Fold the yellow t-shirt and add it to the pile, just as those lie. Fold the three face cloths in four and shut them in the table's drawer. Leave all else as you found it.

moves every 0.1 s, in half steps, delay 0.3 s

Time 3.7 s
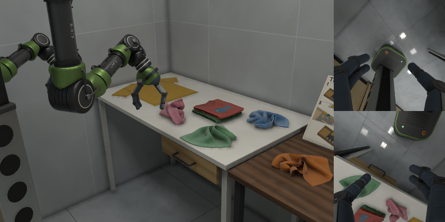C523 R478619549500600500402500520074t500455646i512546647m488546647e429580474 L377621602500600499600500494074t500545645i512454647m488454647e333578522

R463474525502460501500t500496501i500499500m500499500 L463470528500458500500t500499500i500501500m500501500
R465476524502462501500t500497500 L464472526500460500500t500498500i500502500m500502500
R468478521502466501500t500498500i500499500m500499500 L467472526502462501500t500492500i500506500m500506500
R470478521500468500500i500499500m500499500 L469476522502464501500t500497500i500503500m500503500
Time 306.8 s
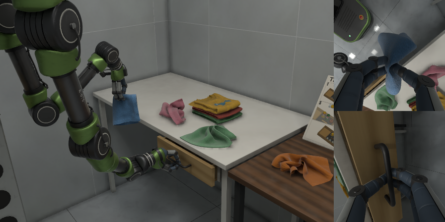C523 R502695565570552549457585471000t500496643i512502644m488502644e436619475 L442630604505600499526500597002t500510642i512490644m488491644e374621548

R466502472
R466502472
R466502472
R466502472
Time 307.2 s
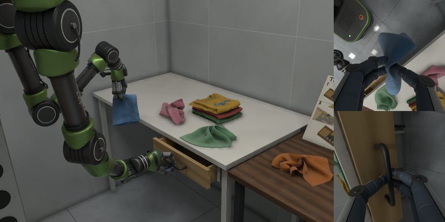C523 R498695561570552549457585471000t500496643i512502644m488502644e434621469 L442630604505600499526500597002t500510642i512490644m488491644e374621548

R468502473
R468502473
R470502474
R471502475
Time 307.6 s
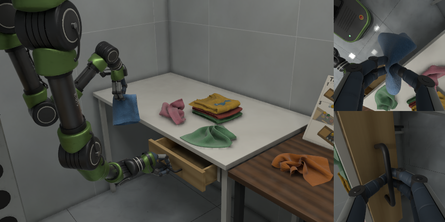C523 R492695557570552549457585471000t500496643i512502644m488502644e432622464 L442630604505600499526500597002t500510642i512490644m488491644e374621548

R474502478
R479502481
R484502485
R489502489
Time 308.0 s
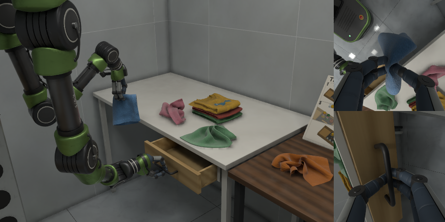C523 R488695553570552549457585471000t500496643i512502644m488502644e430622459 L442630604505600499526500597002t500510642i512490644m488491644e374621548

hold
hold
hold
R490502490
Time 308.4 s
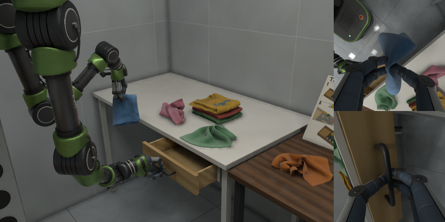C523 R486695552570552549457585471000t500496643i512502644m488502644e430622457 L442630604505600499526500597002t500510642i512490644m488491644e374621548

R485502486
R479502481
R476502476
R469502471
R466502472
R465502470m500489494
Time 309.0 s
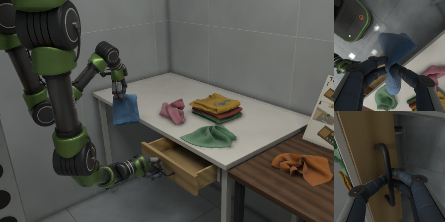C523 R484695551570552549457585471000t500496643i512502644m488502644e429622456 L443630604505600499526500597002t500510642i512490644m488491644e374621548

R465502470
R463500469
R464500468
R465500470
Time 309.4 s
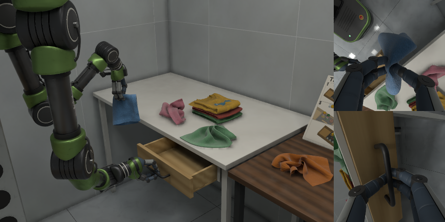C523 R480695547570552549457585471000t500496643i512502644m488502644e429622452 L442630604505600499526500597002t500510642i512490644m488491644e374621548

R466500469
R468502470i500489494
R471500472
R476500476
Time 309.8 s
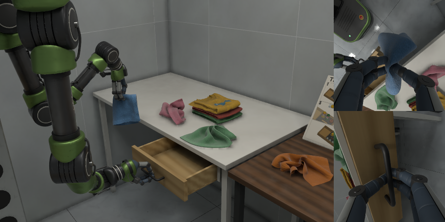C523 R474695543570552549457585471000t500496643i512502644m488502644e429622447 L442630604505600499526500597002t500510642i512490644m488491644e374621548

R481500483
R487500487
hold
hold
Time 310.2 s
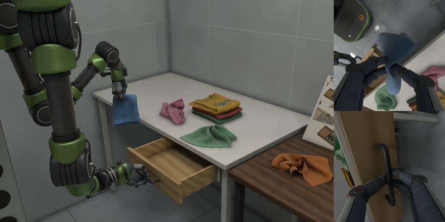C523 R469695539570552549457585471000t500496643i512502644m488502644e430622444 L442630604505600499526500597002t500510642i512490644m488491644e374621548

hold
R490500490
R487500485
R480500480
R477500477
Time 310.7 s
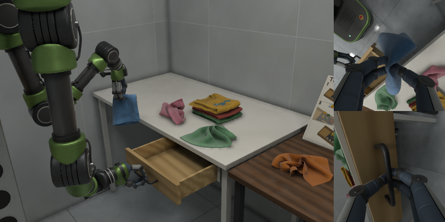C523 R468695538570552549457585471000t500496643i512502644m488502644e431622444 L443630604505600499526500597002t500510642i512490644m488491644e374621548

R474500475
R474500475
R476500476
R480500480
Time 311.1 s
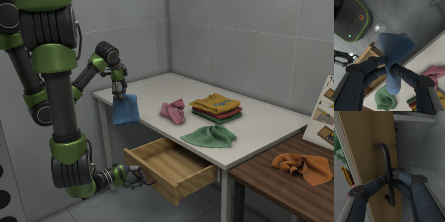C523 R465695536570552549457585471000t500496643i512502644m488502644e431622442 L442630604505600499526500597002t500510642i512490644m488491644e374621548

R485500486
hold
hold
hold
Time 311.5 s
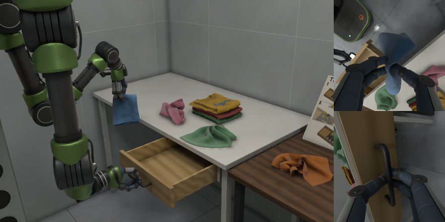C523 R462695533570552549457585471000t500496643i512502644m488502644e433621441 L442630604505600499526500597002t500510642i512490644m488491644e374621548

R493500490
R488500486
R483500482
R480500480
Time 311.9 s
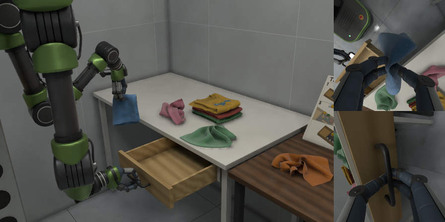C523 R461695532570552549457585471000t500496643i512502644m488502644e433621441 L443630604505600499526500597002t500510642i512490644m488491644e374621548

R477500477
R477500477
R480500480
R483500482
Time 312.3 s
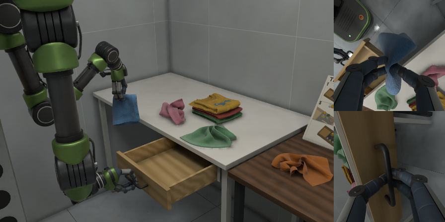C523 R458695530570552549457585471000t500496643i512502644m488502644e434621440 L442630604505600499526500597002t500510642i512490644m488491644e374621548

hold
hold
R495500494
hold
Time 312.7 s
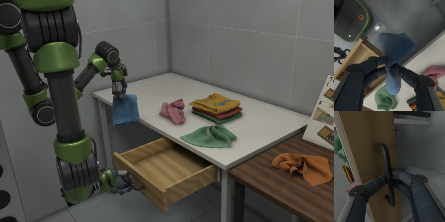C523 R455695528570552549457585471000t500496643i512502644m488502644e436621440 L442630604505600499526500597002t500510642i512490644m488491644e374621548

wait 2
R501500496t500509495i500494497m500494497
R502500497t500501500i500499500m500499500
Rt500498500i500502500m500502500
Rt500492501i500509501m500509501
R500498500t500491502i500510502m500510502
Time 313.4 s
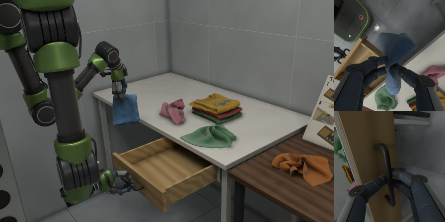C523 R455695528570552549457585471000t500496643i512502644m488502644e436621440 L442630604505600499526500597002t500510642i512490644m488491644e374621548

Rt500492502i500509502m500510502
Ri500506502
Rt500495501i500506501m500506501
Rt500495501m500505501
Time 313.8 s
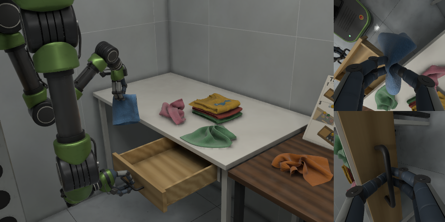C523 R455695528570552549457585471002t500489644i512509645m488508645e436621440 L442630604505600499526500597002t500510642i512490644m488491644e374621548

Rt500496500i500504500
hold
R498500499t500496500i500504500m500504500
Rt500496500
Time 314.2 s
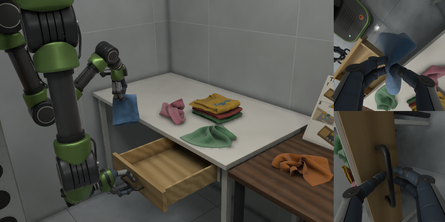C523 R455695528570552549457585471014t500484645i512515646m488515646e436621440 L442630604505600499526500597002t500510642i512490644m488491644e374621548

hold
Rt500496500
Rt500494501i500503500m500503500
Rt500494501i500502500m500502500
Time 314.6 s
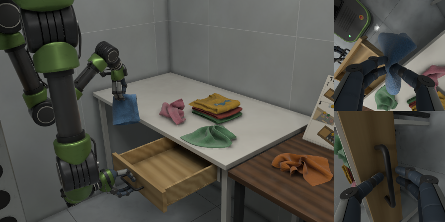C523 R455695528570552549457585471022t500480645i512520646m488520647e436621440 L442630604505600499526500597002t500510642i512490644m488491644e374621548

R498498499t500493501i500502500m500502500
R491494493t500493501
R480488487t500491501i500502500m500502500
R472480481t500494501
R468474476499500502500t500499500i500502500m500502500 L500500497
R474464478498502506500t500502500 L505502494496496499500
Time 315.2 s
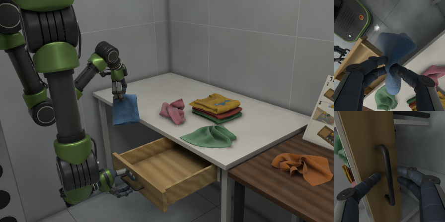C523 R454695527570552549457585471032t500474645i512523647m488523647e436621440 L442630604505600499526500597002t500510642i512490644m488491644e374621548

R487452477494506511500i500502500m500502500 L511508489493492500500
R501436473489510514500 L519512485488488496500
R514422463487512517500t500499500i500502500m500502500 L526518480486486495500
R527414452484514521500t500499500 L534520473482482494500
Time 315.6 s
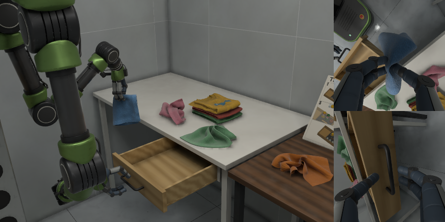C523 R449689523569554548455584471036t500471646i512525647m488525647e440620437 L443631604506600497525501597002t500510642i512490644m488491644e374621549

R536410444484514521500i500502500m500502500 L540524468478478493500
R541418443484516521500 L548526461473472492500
R546428447487518517500 L550530455470470490500
R555440452486520515500 L552530449469468488500
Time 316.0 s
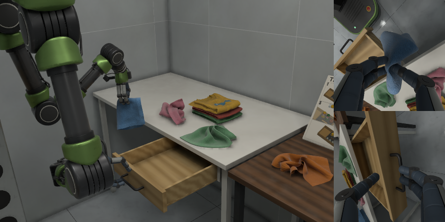C523 R452676516565566537443575467038t500471646i512527647m488527647e447616426 L449634600509599489515510598002t500510642i512490644m488491644e376621550

R567448456486520512500 L553530448469468488500
R579452460487520510500 L552528442469470494500
R588454464487520510500 L554528440471474495500
R596458468485522509500 L553526438471474498500
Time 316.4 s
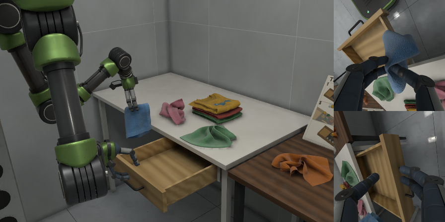C523 R462664506560576523431564468040t500471646i512528647m488528647e448610412 L458640591519595473498528596002t500509642i512490644m488490645e380620551

R602462470485522509500 L554524436471476498500m500514494
R605466475485520509500 L554524433471476498500
R606470478487520510500 L555522432471476498500
R600476479491520511500 L555522432471474498500
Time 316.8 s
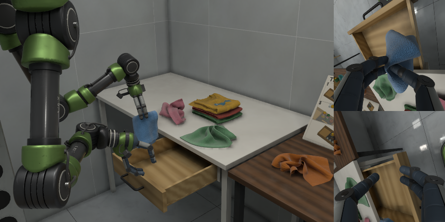C523 R478656499556582508422556472040t500471646i512528647m488528647e428608404 L469645580527588460483545588002t500509642i512490644m488490645e384619551

R596480478496520515500 L554522430471476498500
R591484480508516522500 L554522430475480496500
R589486480520514526500 L552522429478484496500t500485493
R583486484526512528500 L552522429480486497500
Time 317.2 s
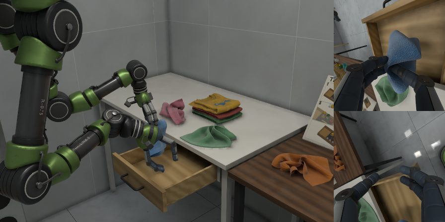C523 R497651495550587495415548478040t500471646i512528647m488528647e410613418 L479649567535579450471560575002t500509641i512490644m488489645e388618551

R578488484528510526500 L551522431480488497500
R571490489526510525500 L547520435482488497500t500485493i500514494
R563492490523508523500 L542518442485490496500
R553492493520508520500 L535514451487490497500
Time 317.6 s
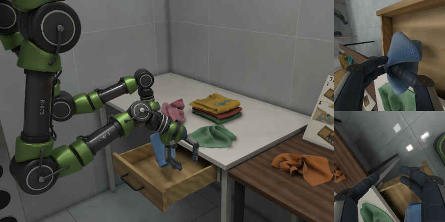C523 R512649492534594502406534491040t500471646i512528647m488528647e408618436 L490654554541571443465570562001t500508641i512490645m488489645e391617550

R544494496515506517500 L530512458490492497500
R535496497513506513500 L523508467491494498500
R527498498510504510500 L518506473493496500500
hold
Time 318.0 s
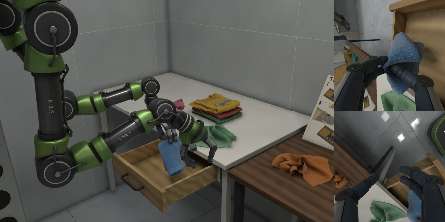C523 R524648490521597514402521500040t500471646i512528647m488528647e418621448 L498657544546565440462576553001t500508641i512490645m488489646e395616548

R504498501503502502500 L502500494498498499500
L498498499498498499500
hold
hold
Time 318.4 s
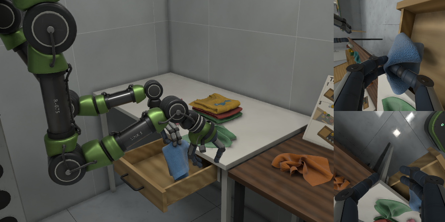C523 R528648490515597519401515503040t500471646i512528647m488528647e425622452 L501658539548563438461578550001t500508641i512490645m488489646e397615548

L497500500
hold
L497500500
L496500502
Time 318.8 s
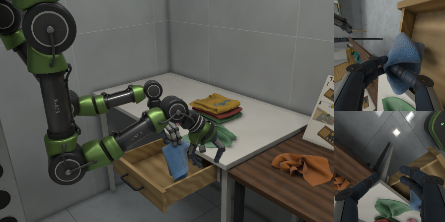C523 R528648490515597519401515504040t500471646i512528647m488528647e425622452 L501658539548562438461578549001t500508641i512490645m488489646e396615548

hold
hold
hold
hold
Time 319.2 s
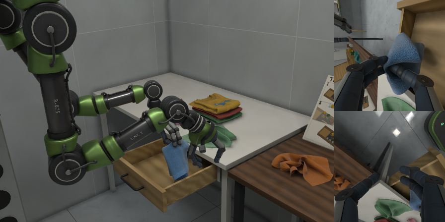C523 R528648490516597519401515504040t500471646i512528647m488528647e425622452 L501658540548562438461578549001t500508641i512490645m488489646e396615548

hold
hold
hold
hold
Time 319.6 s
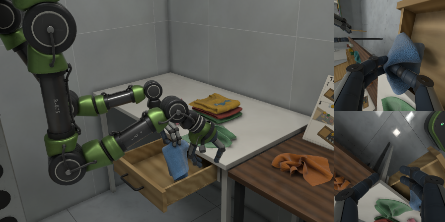C523 R528648490516597519401515504040t500471646i512528647m488528647e425622452 L501658540548562438461578549001t500508641i512490645m488489646e396615548

L500500497
L502502494
L505504491
L507506488
L508508486
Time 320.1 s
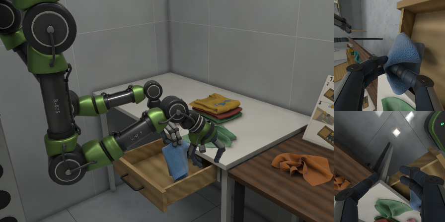C523 R528648490516597519401515504040t500471646i512528647m488528647e425622452 L501659539548562438461578549001t500508641i512490645m488489646e396615548

L509510485
L512514484
L512516484
L512520481
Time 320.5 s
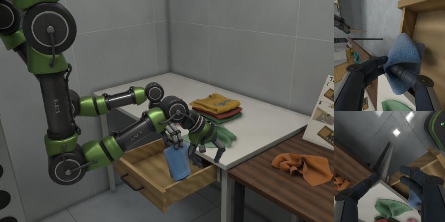C523 R528648490516597519401515504040t500471646i512528647m488528647e425622452 L503660537548562438461578549001t500508641i512490645m488489646e397615547

L512522481
L511524483
L509526485
L509530485
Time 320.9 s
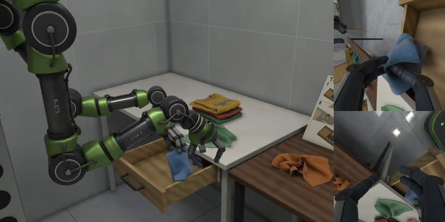C523 R528648490516597519401515504040t500471646i512528647m488528647e425622452 L505664534548562438461578549001t500508641i512490645m488489646e399614547

L509532485
L506532489
L501530496
L494524505
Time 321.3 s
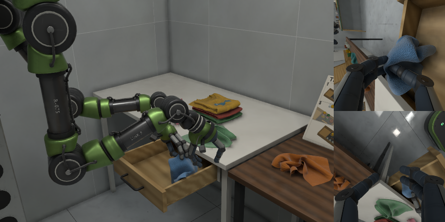C523 R528648490516597519401515504040t500471646i512528647m488528647e425622452 L507668531548562438461578549001t500508641i512490645m488489646e402613546

L486520515
L479516524
L474516530
L474514530
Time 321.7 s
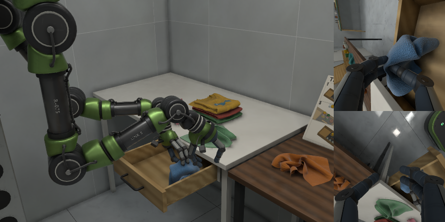C523 R528648490516597519401515504040t500471646i512528647m488528647e425622452 L508674531548562438461578549001t500508641i512490645m488489646e403612546

L475516529
L478516526502500501500
L478518526
L478518526
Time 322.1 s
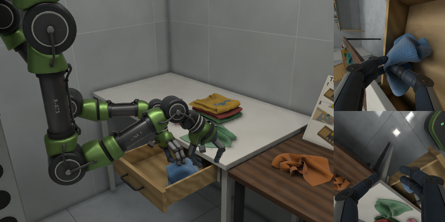C523 R528648490516597519401515504040t500471646i512528647m488528647e425622452 L504677536548562438461578549001t500508641i512490645m488489646e400614547

L478518526502500501500
L479518524
L480520523
L481520521503500502500
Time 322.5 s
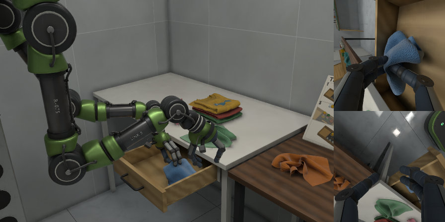C523 R528648490516597519401515504040t500471646i512528647m488528647e425622452 L500681540548563439461578549001t500508641i512490645m488489646e398615548

L483522519505500504500
L484520518505498504500m500516493
L485522516503498502500
L486520515503500502500
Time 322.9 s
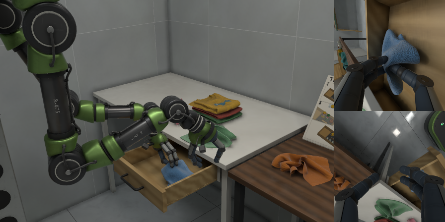C523 R528648490516597519401515504040t500471646i512528647m488528647e425622452 L497685545547564440460576551001t500508642i512490645m488489646e396615549

L489518511503500502500
L490514510503500502500
L491514508t500484492
L492510507502500501500
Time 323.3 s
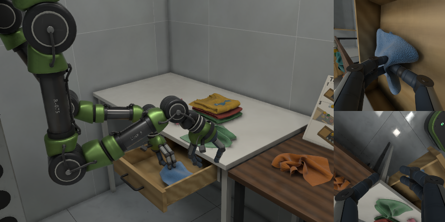C523 R528648490516597519401515504040t500471646i512528647m488528647e425622452 L495689548546567441459575552001t500508642i512490645m488489646e396615550

L495508506502500501500
Li500515494
L497502500
hold
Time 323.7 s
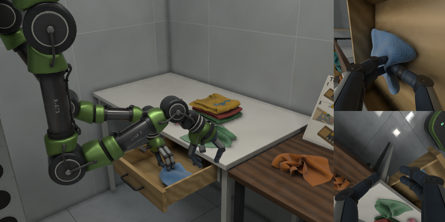C523 R528648490516597519401515504040t500471646i512528647m488528647e425622452 L493691549545568442458573553001t500508642i512490645m488489646e396615550

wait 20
L496498502
L494498505
L491500508
L489502511502500501500
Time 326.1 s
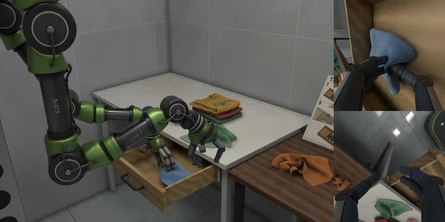C523 R528648490516597519401515504040t500471646i512528647m488528647e425622452 L493692549545568442458573554001t500508642i512491645m488489646e396615550

L487502513
L489502514
L489502514
L487502513
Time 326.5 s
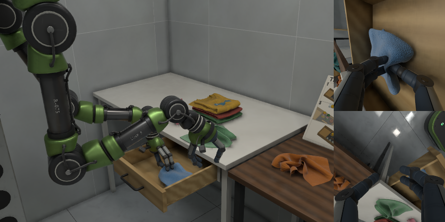C523 R528648490516597519401515504040t500471646i512528647m488528647e425622452 L492692551545569442458573554001t500508642i512491645m488489646e395615550

L487502513502500501500
L487502513
L490502513
L491502508
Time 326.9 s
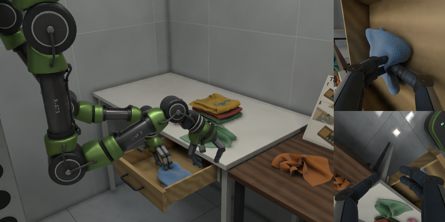C523 R528648490516597519401515504040t500471646i512528647m488528647e425622452 L490693553544569443457572554001t500508642i512491645m488489646e394616551

hold
hold
Li500515493
hold
